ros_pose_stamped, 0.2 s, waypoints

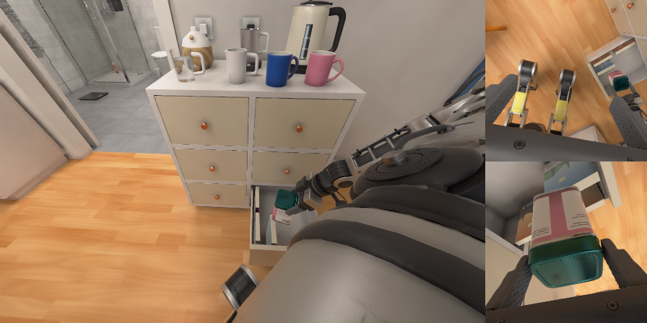R 233 -409 386, 42 21 -88, -47 89 -1, 81. L 399 -60 903, 0 0 -100, 0 -100 0, 110. Camera 102 -56 892, 55 -49 -68, -67 -75 0
right_pose: {position: {x: 0.2334, y: -0.4085, z: 0.3858}, orientation: {x: -0.233, y: 0.942, z: 0.055, w: 0.235}}
right_gripper: {position: 0.0806}
left_pose: {position: {x: 0.3992, y: -0.0603, z: 0.9034}, orientation: {x: 1.000, y: 0.001, z: 0.000, w: 0.001}}
left_gripper: {position: 0.1100}

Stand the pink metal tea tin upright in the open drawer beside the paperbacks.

right_pose: {position: {x: 0.2149, y: -0.4286, z: 0.3638}, orientation: {x: -0.290, y: 0.926, z: 0.069, w: 0.231}}
right_gripper: {position: 0.0655}
left_pose: {position: {x: 0.3992, y: -0.0602, z: 0.9033}, orientation: {x: 1.000, y: 0.001, z: 0.000, w: 0.001}}
